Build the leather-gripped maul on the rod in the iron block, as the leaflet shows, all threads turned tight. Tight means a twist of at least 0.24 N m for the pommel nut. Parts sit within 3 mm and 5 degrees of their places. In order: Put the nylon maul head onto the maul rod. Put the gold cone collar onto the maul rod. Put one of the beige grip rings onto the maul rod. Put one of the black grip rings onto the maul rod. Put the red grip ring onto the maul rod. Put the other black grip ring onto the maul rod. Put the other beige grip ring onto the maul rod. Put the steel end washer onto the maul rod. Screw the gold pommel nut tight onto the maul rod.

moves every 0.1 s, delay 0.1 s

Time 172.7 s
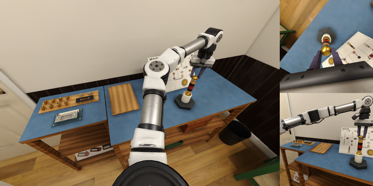C544 R585598389500600500404500528032e515556334 E513544

R500500500500528500500
R500500500500526500500
R499500500500517500500
hold
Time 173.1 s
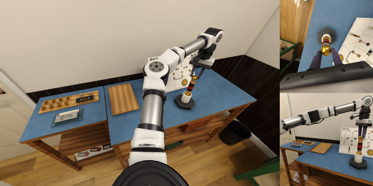C544 R585597389500600500422500562033e516557334 E513544

hold
hold
R500500500500501500519
hold
hold
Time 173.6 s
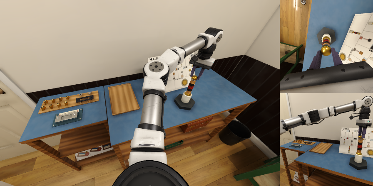C544 R585597389500600500426501567033e516557334 E513544

hold
hold
hold
R500494500
R500482500
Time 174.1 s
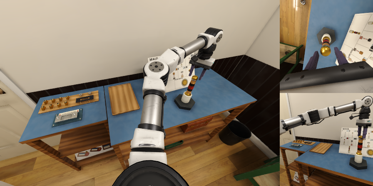C544 R585597389500600500426500567052e516557334 E513544

R497473495
R493469487
R488474480
R484481474
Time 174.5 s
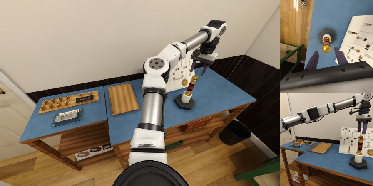C544 R584588387500600500426500567052e515552333 E513544

R483489472
R485492475500500500500
R489495483
R495498492
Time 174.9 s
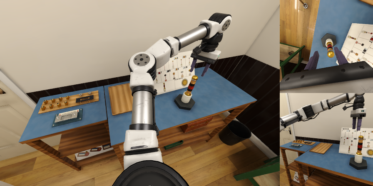C544 R578582376501600500426500567052e502548333 E513544

hold
hold
hold
hold
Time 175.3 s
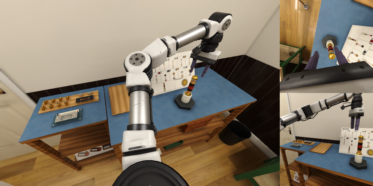C544 R576581374501600500426500567052e500548332 E513544

hold
hold
hold
hold
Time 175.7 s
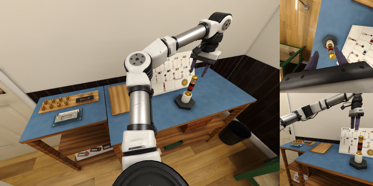C544 R576581374500600500426500567052e500548332 E513544

hold
hold
hold
hold
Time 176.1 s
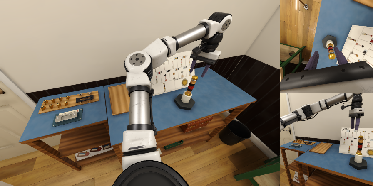C544 R576581374500600500426501567052e500548332 E513544

done
